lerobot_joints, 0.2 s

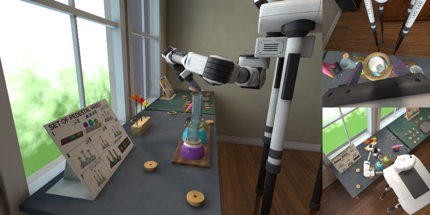R joints -78 97 77 121 -144 -107 -82, 499 48 1097, -57 -31 -76, -48 87 0, 80. Torso joints 678. Base. Camera 232 1028 1255, 42 -87 -26, -90 -44 0
{"j1.pos": -78.1, "j2.pos": 97.4, "j3.pos": 76.8, "j4.pos": 120.6, "j5.pos": -143.7, "j6.pos": -106.7, "j7.pos": -82.1, "grip.pos": 72, "t1.pos": 677.7, "forward.pos": 0.0, "left.pos": 0.0, "turn_left.pos": 0.0}

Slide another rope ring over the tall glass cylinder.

{"j1.pos": -78.1, "j2.pos": 97.1, "j3.pos": 77.3, "j4.pos": 121.5, "j5.pos": -143.3, "j6.pos": -105.9, "j7.pos": -82.5, "grip.pos": 68, "t1.pos": 677.7, "forward.pos": 0.0, "left.pos": 0.0, "turn_left.pos": 0.0}
